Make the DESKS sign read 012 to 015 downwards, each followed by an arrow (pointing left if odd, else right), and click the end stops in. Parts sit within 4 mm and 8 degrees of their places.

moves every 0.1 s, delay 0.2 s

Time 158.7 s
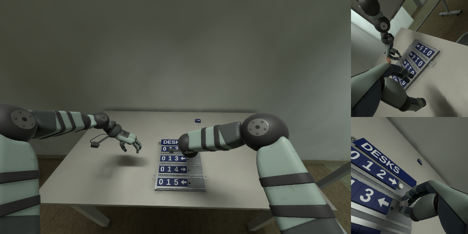C539 R522651352500600500533500594009t513529604i520550605m505550605r491536547e554556302 L450629345500600500400500501048t513491605i520431606m505431605r492466555e425542291

hold
hold
hold
R502499499
R502499500
R502499500
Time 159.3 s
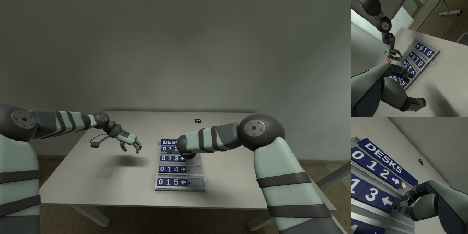C539 R522651352500600500533500594009t513529604i520550605m505550605r491536547e554556302 L450629345500600500400500501048t513491605i520431606m505431605r492466555e425542291

hold
hold
hold
R500505498
R500511498
R500511498
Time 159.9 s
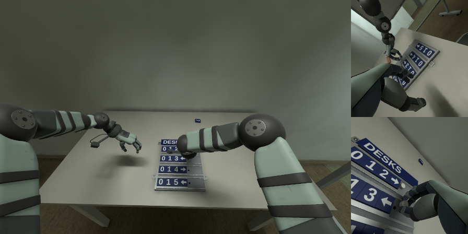C539 R522651352500600500533500594009t513529604i520550605m505550605r491536547e554556302 L450629345500600500400500501048t513491605i520431606m505431605r492466555e424542291

R500508499
R501506499
R501504498
R501503498
R501503499
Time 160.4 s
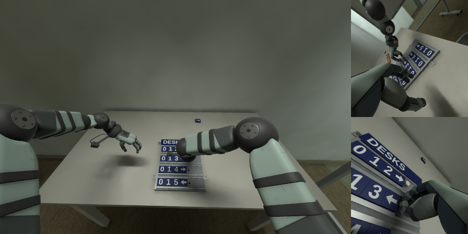C539 R522656352500600500533500594009t513529604i520550605m505550605r491536547e553559303 L450629345500600500400500501048t513491605i520431606m505431605r492466555e424542291

hold
hold
R501499499
R501497499
R501497500t501511496i498492497
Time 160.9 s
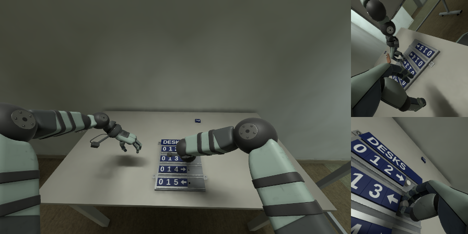C539 R522656352500600500533500594009t513529604i520550605m505550605r491536547e553559303 L450629345500600500400500501048t513491605i520431606m505431605r492466555e425542292

hold
R502499500
R502501499
R501503499
R500503499
